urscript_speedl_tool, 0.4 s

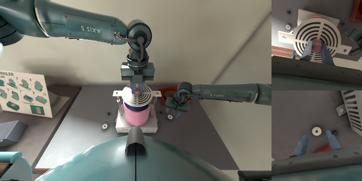R 224 504 286, 1 100 -1, -95 1 30, 51. L 6 278 269, 0 100 0, 100 0 0, 25. Base. Head 0 46. Camera 557, 0 72 70, 100 0 0

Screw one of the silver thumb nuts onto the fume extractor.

speedl(in_tool([-0.001, -0.002, 0.056, 0.00, 0.00, 0.00]), a=5) # right
rq_move(136) # right
speedl(in_tool([0.000, 0.000, 0.032, 0.00, 0.00, 0.00]), a=5) # left
rq_move(255) # left
set_base([0.000, 0.000, 0.000])
set_head([0.00, 0.00])
